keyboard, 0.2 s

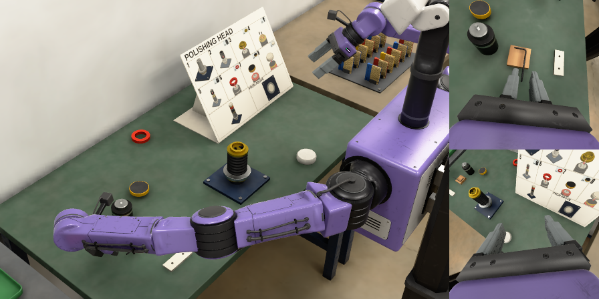R 281 959 1578, -70 71 -3, -3 0 100, 82. L -235 1152 1048, 43 74 52, 78 0 -63, 25. Base. Camera 1215, 1 63 78, 100 -1 0

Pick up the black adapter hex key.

L> d5 f16 w7
